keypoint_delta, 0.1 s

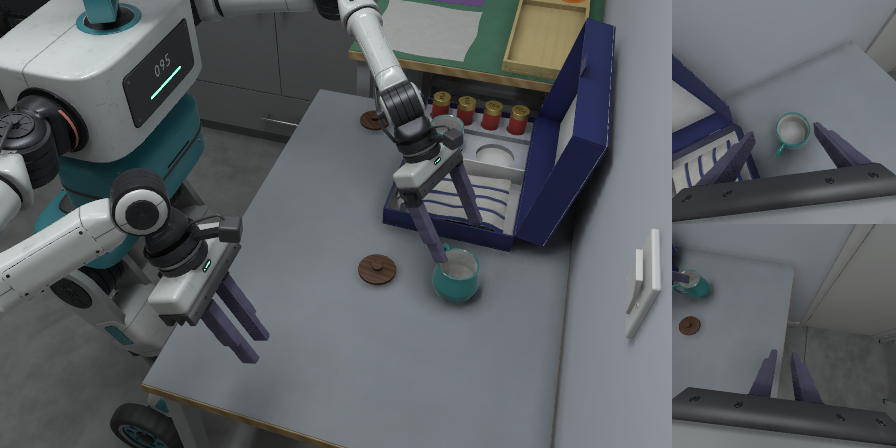R -121 725 476, 40 91 -13, -31 0 -95, 26. L 204 827 764, 41 85 -33, -62 0 -78, 108. Base. Camera 945, -1 72 69, 100 1 0

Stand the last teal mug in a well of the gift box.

R500500500500500501500500500 L498513481498498500502498496 B500500500
